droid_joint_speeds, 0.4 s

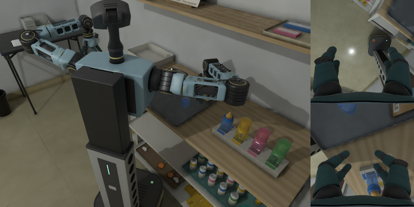R joints 55 97 -62 127 89 -82 79, 342 -380 143, -1 0 -100, 67 -74 0, 56, tips 18 -36 131, 19 36 131, -19 36 131, -19 -36 131. L joints 21 105 -2 129 -66 96 -53, 329 341 289, 0 0 -100, 0 -100 0, 112, tips 19 66 131, 19 -66 131, -19 -66 131, -19 66 131. Torso joints 722. Base. Camera -681 -446 893, 73 27 -62, 34 -94 0

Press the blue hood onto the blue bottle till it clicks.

[-0.02, -0.89, -0.02, -0.25, -0.41, -0.27, 0.50, 0.50, 0.000, 0.000, 0.000, 0.000, 0.000, 0.000, 0.000, 0.000, 0.000, 0.000, 0.000, 0.000, 0.01, 0.00, -0.01, 0.00, 0.00, 0.00, 0.00, 0.00, 0.000, 0.000, 0.000, 0.000, 0.000, 0.000, 0.000, 0.000, 0.000, 0.000, 0.000, 0.000, 0.000, 0.000, 0.000, 0.000]
